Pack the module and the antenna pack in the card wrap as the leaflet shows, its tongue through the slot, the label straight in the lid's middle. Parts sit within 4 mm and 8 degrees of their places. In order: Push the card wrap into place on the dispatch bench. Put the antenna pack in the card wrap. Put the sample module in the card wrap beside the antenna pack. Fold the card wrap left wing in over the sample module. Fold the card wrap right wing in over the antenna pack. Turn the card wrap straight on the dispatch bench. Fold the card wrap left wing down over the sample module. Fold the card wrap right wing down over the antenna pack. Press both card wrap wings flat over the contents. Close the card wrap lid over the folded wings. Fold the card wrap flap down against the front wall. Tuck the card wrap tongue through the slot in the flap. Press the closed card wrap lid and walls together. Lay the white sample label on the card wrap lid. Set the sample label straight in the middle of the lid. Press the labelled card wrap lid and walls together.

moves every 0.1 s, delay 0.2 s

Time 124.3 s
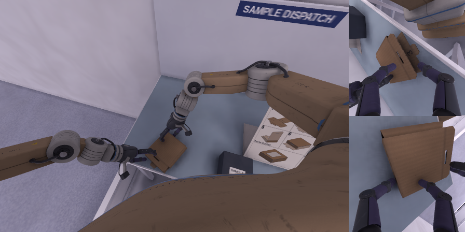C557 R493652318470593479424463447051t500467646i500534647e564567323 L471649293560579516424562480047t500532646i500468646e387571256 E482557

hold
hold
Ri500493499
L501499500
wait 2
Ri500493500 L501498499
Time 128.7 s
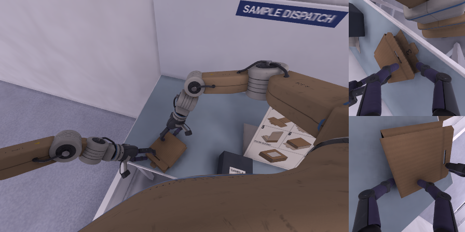C557 R493651318469593479424463447049t500466646i500531646e564567323 L471650294559579516424561480037t500528647i500474646e387571256 E482557

hold
Ri500498501
hold
Ri500499501 L500499499500500499500t500505500i500494500
L500502500502500493500
L500505501503500488500i500496500
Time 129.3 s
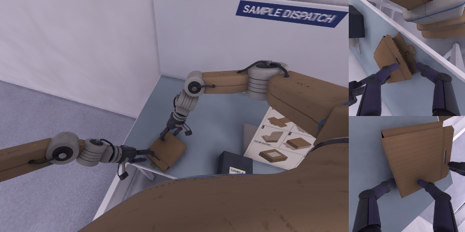C557 R493651318469593479424463447049t500466646i500532646e564567323 L470650293559579516424561480037t500527646i500474646e386571255 E482557

Ri500499501 L499505501503500489500
L501504502502500493500
Ri500500501 L502502503
L504500503501500499500
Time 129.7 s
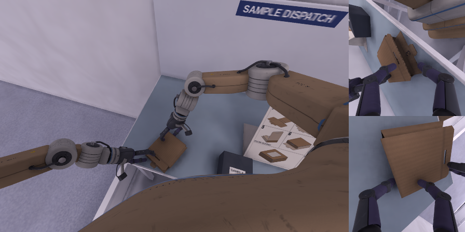C557 R493651318469593479423463447049t500467646i500532646e564567323 L471652294569571518432571482047t500532646i500469647e385574251 E482557

L505499503t500502501
L505499503
Rt500501500 L503500502t500502501
Ri500500501 L503500502t500502501
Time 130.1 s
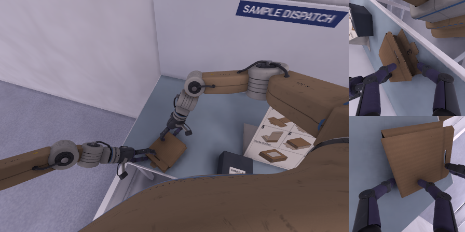C557 R493651318469593479423463447049t500467646i500532646e564567323 L472652295570568519434573483045t500531646i500469647e385575251 E482557

Ri500501501 L503499503t500503501
hold
L503499503
L503498502
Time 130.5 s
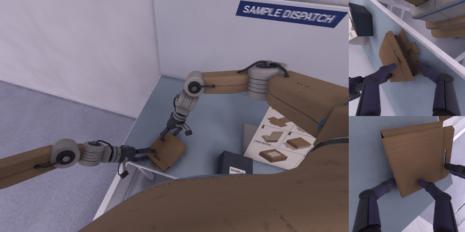C557 R494651318469593479423463447049t500467646i500532646e564567323 L472652296570569518433573482046t500531646i500469647e386575252 E482557

L503497502
Ri500500502 L502496502
L502495502
L502494502t500499500
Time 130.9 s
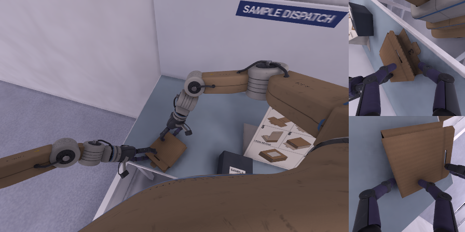C557 R494652318470593479423463447049t500467646i500533646e564567323 L472652296570569518434572482048t500534646i500469647e386575252 E482557

Rt500499500i500500501 L501493502t500497500
L501493503t500496500
L502493503t500495499
L502493503t500494499
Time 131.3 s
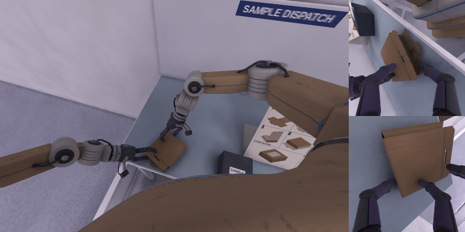C557 R493651318469593479424463447050t500467646i500533647e564567323 L473650296570569518434573482051t500536647i500469647e386575252 E482557

Lt500493499
Lt500492499
Lt500491499
L502496502t500491498
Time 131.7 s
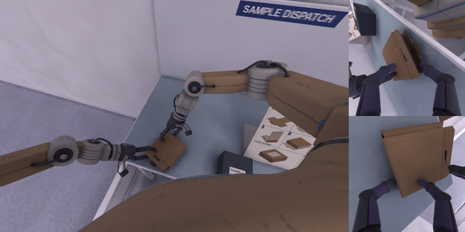C557 R493651318469593479424463447050t500466646i500533647e564567323 L473649296570569518434573482051t500536647i500469647e385574252 E482557

Lt500491498
L503497502t500495499i500504500
L503498503t500489498i500515497
L503499504t500481495i500527491
